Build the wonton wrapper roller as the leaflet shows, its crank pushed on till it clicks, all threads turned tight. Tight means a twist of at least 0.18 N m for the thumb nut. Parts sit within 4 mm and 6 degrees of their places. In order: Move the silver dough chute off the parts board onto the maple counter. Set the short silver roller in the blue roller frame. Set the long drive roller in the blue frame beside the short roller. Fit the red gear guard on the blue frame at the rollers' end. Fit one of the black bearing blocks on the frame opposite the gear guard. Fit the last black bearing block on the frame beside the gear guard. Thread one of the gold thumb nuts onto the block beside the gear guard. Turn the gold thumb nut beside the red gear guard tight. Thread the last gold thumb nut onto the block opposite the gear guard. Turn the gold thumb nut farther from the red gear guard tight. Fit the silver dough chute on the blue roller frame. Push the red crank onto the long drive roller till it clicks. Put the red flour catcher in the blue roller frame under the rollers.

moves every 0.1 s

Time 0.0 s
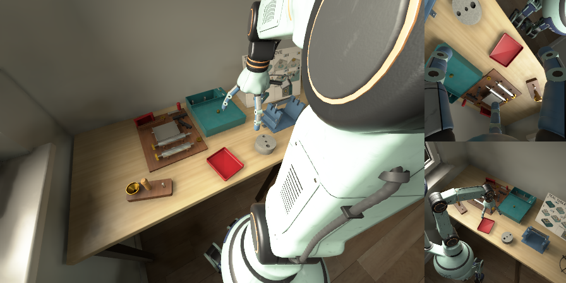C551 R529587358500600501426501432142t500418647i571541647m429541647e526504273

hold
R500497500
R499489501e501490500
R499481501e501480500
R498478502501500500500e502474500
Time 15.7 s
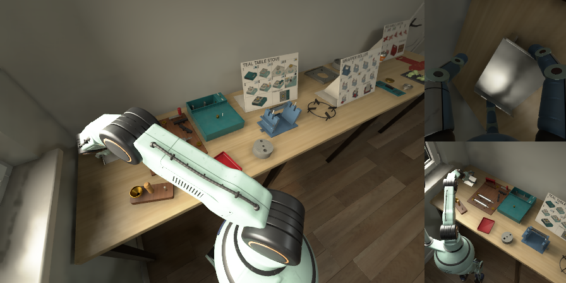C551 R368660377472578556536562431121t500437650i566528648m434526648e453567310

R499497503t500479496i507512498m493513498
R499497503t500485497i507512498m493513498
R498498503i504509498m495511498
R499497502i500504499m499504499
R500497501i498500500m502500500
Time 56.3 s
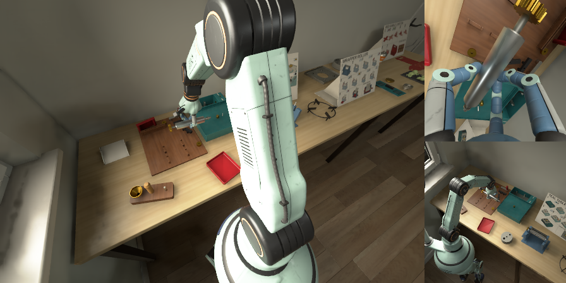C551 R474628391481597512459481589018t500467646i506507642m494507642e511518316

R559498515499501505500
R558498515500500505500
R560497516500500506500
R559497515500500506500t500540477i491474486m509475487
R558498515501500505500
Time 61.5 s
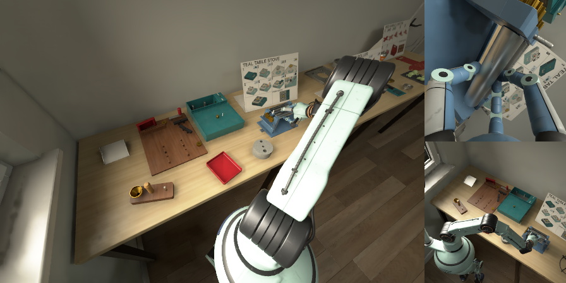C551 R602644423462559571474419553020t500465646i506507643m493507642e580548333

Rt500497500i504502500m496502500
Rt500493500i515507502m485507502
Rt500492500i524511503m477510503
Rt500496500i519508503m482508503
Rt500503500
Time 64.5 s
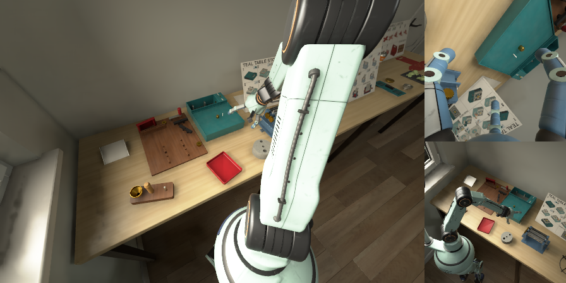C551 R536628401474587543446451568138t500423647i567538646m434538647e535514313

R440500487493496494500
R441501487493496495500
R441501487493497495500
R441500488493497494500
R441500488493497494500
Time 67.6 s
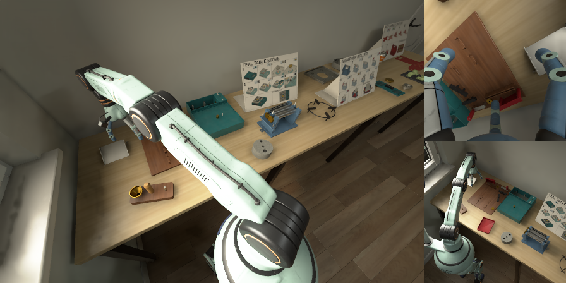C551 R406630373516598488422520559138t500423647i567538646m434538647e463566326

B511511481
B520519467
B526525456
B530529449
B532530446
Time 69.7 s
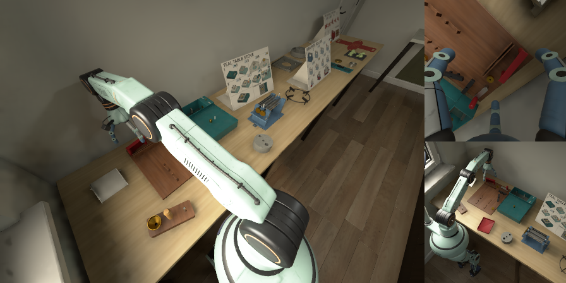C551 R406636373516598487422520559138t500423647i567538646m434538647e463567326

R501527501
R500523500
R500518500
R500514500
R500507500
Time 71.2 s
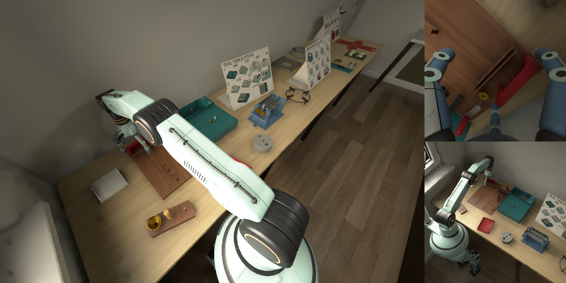C551 R407656373515598487422520559138t500423647i567538646m434538647e462573328

R500503500
hold
hold
Rt500506500i494497500m505497500
Rt500512500i489494500m510494500
Rt500511500i489494500m510494500
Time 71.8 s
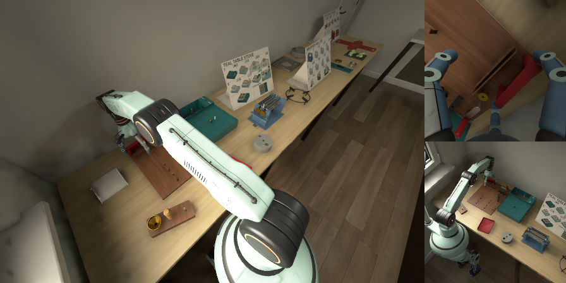C551 R407656373515598487422520559125t500429647i561535647m439535647e462573328

Rt500508500i499500500m500500499
Rt500501501i498499501m502500501
Rt500496501i493497502m507497502
Rt500498501i489494502m511495502
hold
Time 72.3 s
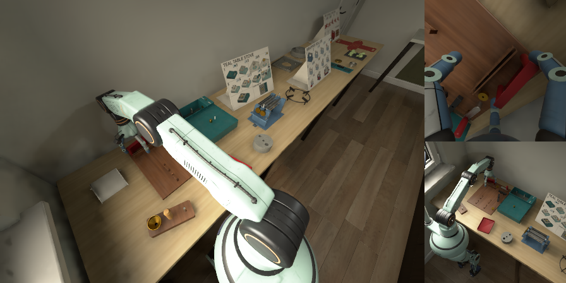C551 R407656373515598487422520559119t500433648i559532647m440533647e462573328

hold
hold
hold
hold
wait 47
R500495500
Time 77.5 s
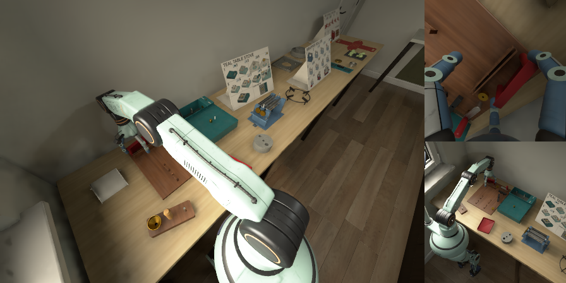C551 R407656373515598487422520559117t500434648i559530647m441531647e462573328

R500488500
R500482500500499500500
R500479500500498500500
R500472500500498500500
R500464500500498500500
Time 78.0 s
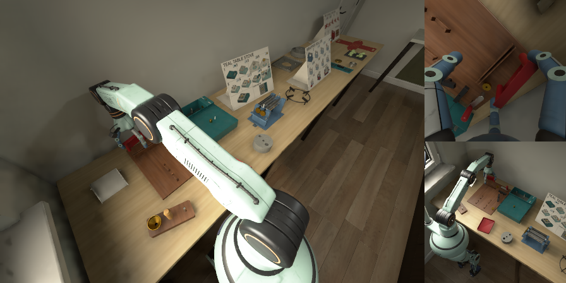C551 R407646373515598487421520558117t500434648i559530647m441531647e463569327

R501453501500497500500
R505446502500495500500
R519451506500493500500
R534461512500491500500
R547477517499489500500
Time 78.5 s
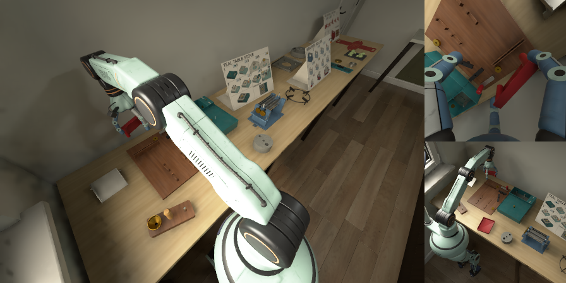C551 R417620377516598490414519547117t500434648i559530647m441531647e470554326

R553491518499488500500
R556498519500488500500
R556499519500488500500
R555500519500488500500
R556500521500488501500
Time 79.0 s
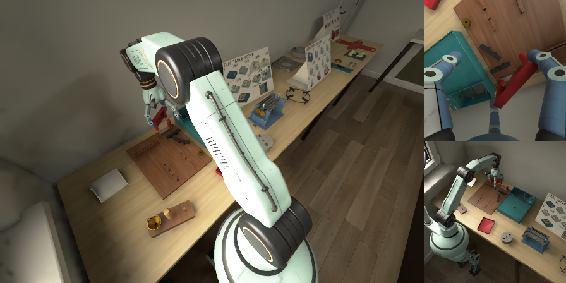C551 R448619388517598493405518526117t500434648i559530647m441531647e487537325

R556500520500489501500
R556500520500489500500
R555500519500488500500
R555500520500488500500
R556500520500488500500
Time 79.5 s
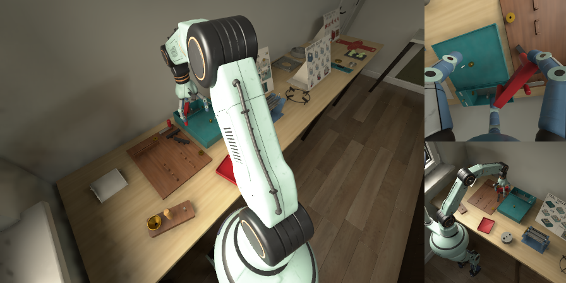C551 R479619398517599497402517504117t500434648i559530647m441531647e502529326

R555500520500488500500
R556500519500488500500
R555500519500489500500
R555499520500489500500
R556500520500488500500
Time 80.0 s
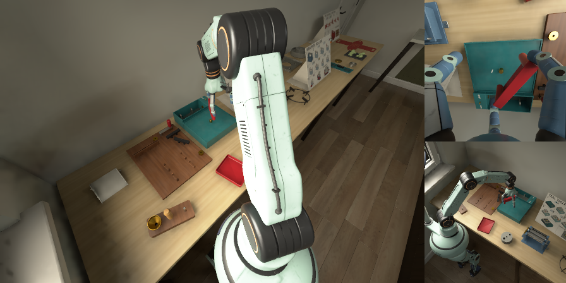C551 R510619409516599500403516482117t500434648i559530647m441531647e515527329

R556500520500488501500
R555500520501488501500
R556500520501488500500
R556501520500488500500
R556500520500489500500
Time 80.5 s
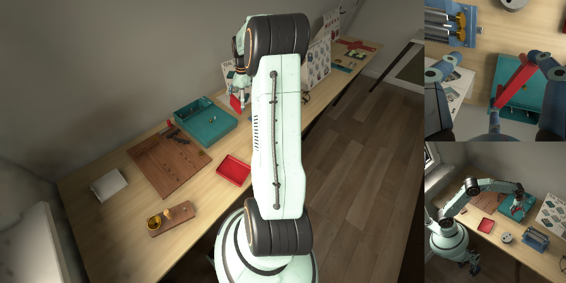C551 R540619419514599504409515461117t500434648i559530647m441531647e527529334

R556501520500489500500
R556500520501488500500
R555501519501488500500
R548502517500489500500
R537504513500491500500
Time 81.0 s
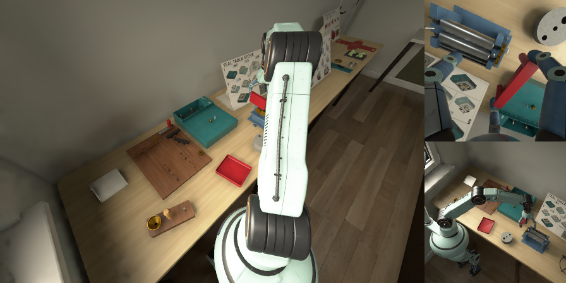C551 R568620429512599506419514443117t500434648i559530647m441531647e541538342

R526507510501493500500
R517510506501494500500
R509512503500495500500
R502512501500497500500
R500507500500498500500
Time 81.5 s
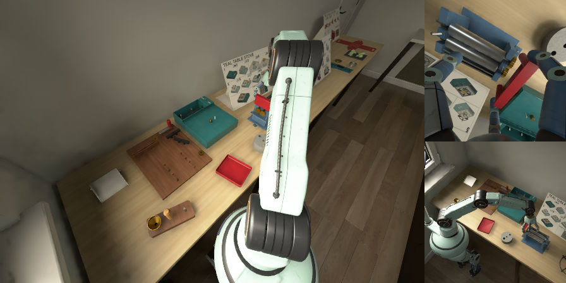C551 R575625431512599508425514435117t500434648i559530647m441531647e546543345

hold
R500500500
hold
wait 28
R499503500
R499506501500501501500
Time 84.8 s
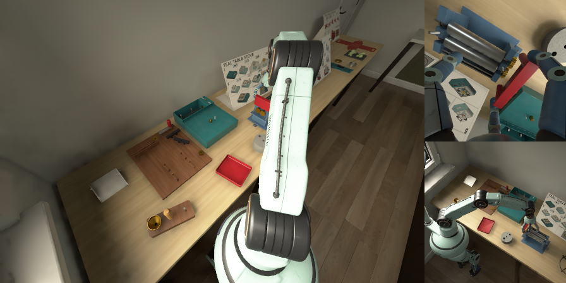C551 R575627431511599508425514435117t500434648i559530647m441531647e546543345

R499510501
R499512501
R499514500
R500514500
R500514500
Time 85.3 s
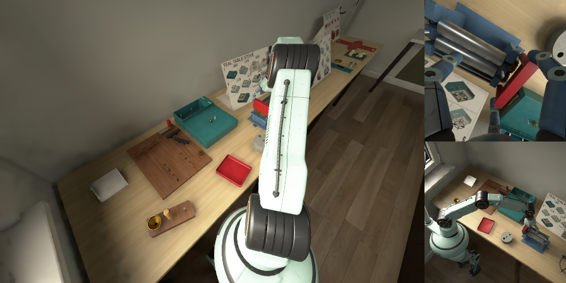C551 R575633432511599508425513436117t500434648i559530647m441531647e547545347

R500513500
R500510500
R500507500
R500505500
R500504500
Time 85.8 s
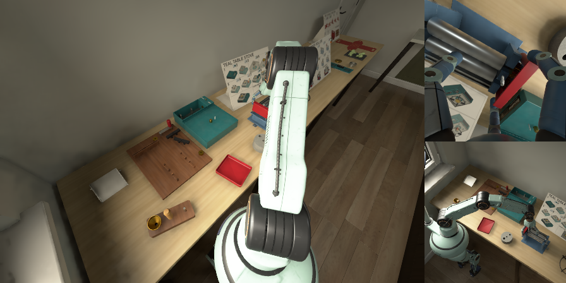C551 R575638432511599508425513436117t500434648i559530647m441531647e547547348

R500504500
R500504500
R500505500
R500505500
R500505500
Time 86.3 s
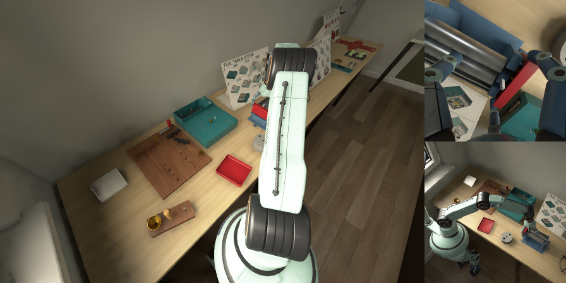C551 R575641432511599508425513436117t500434648i559530647m441531647e547548348

R500505500
R500505500
R500504500
hold
hold
hold
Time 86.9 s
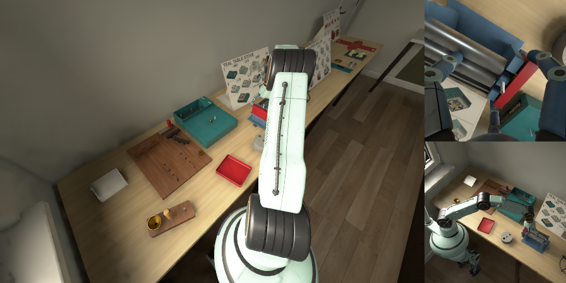C551 R575642432511599508425513436117t500434648i559530647m441531647e547549349

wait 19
Rm509498501
Rt500497500i496501501m504500501
Rt500493499i503505500m497504500
Rt500491499i506507500m494507500
Ri506507499m493506500
R500501500t500497499m496504499
Ri502501499m499501499
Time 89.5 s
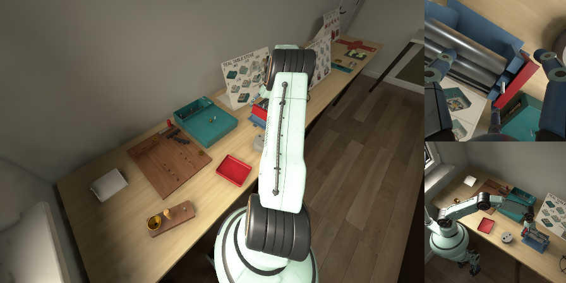C551 R575642432511599508425513436136t500424647i565538647m434538647e547549349

hold
R500499500
R500497500
R500495500
R500492500
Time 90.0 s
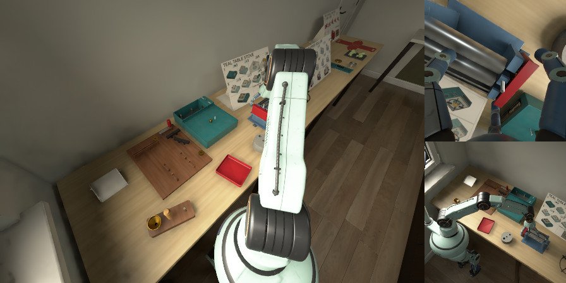C551 R575641432511599508425513436136t500424646i566538646m434538646e547548349

R500489500
R500485499
R500481500500501500500t500509500i492496500m508495500
R499475500500504500500t500513500i489494500m511493500
R494473498500507501500i489494500m511493500
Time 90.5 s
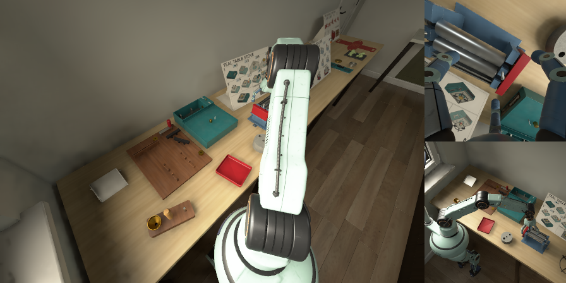C551 R575632432511599508423513438120t500432647i559534646m441534646e547545346

R478476492500511501500t500506500i489494500m511493500
R462482486500514501500t500504500i489494500m512493500
R451491481500514501500t500504500i489494500m511494500
R446498480500513502500t500506500i489494500m511494500
R444501479500514502500t500508500i489494500m511494500
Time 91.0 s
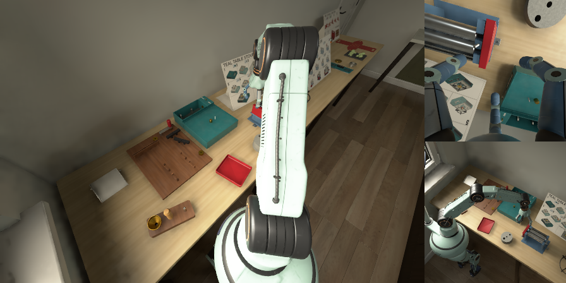C551 R554624424510599506410512458089t500442647i543525646m458524646e536534339

R445502479500514501500t500509500i490494500m511494500
R445502479500513501500t500509500i490494500m510494500
R444502479499513502500t500510500i490494500m510494500
R444502479499513502500t500512500i496497500m504498500
R444502479500514502500t500512500i496497500m504498500
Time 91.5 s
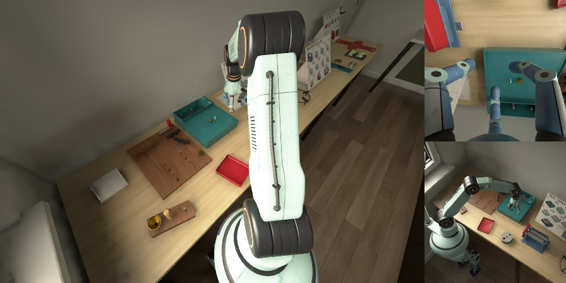C551 R523626413509600504402509482057t500457647i529517646m472516646e523528332

R444501480500514502500t500512500i497498500
R444502479500513502500t500501499i496498499m504498499
R444502479500513502500t500501500i499500500m500500501
R445502479500513502500t500502500i498499500m501499500
R445503480499514502500t500508499i494497498m505497498
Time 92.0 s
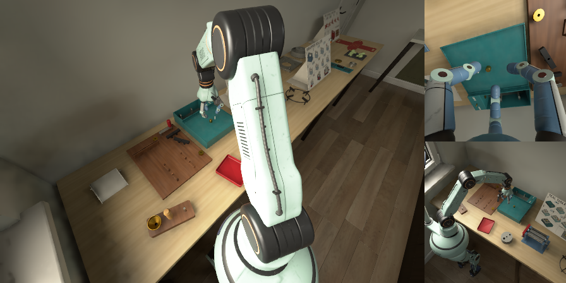C551 R492627402507600503400507507047t500466646i526515646m474515647e511525326

R445502480499514502500t500501500i500500501m500499500
R445502480500513502500t500501500i499499500m501499500
R445502479500513502500t500500501i503501501m497502501
R444502479500514502500i502501500
R444502479500514502500
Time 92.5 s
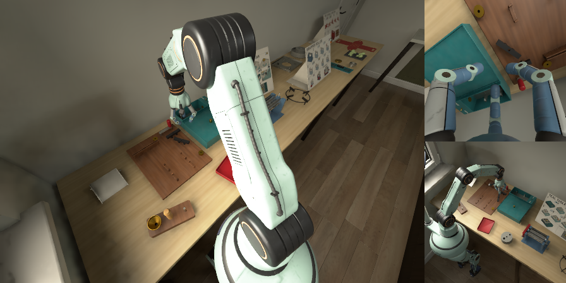C551 R462628391504600501405504532043t500470647i525514646m475515646e499528323

R445503479500513502500
R445503480500513502500
R444502480500513502500
R445502480500513501500
R449502481500513501500
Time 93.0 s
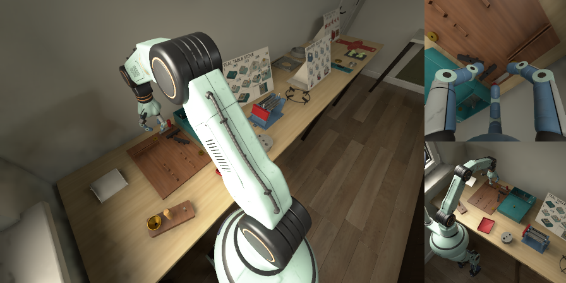C551 R431629380502600500416502555044t500470647i526515646m474515646e485535321

R454502482501512502500
R462501486501510502500
R471501489500508502500
R482502493500508502500
R491501497500507501500
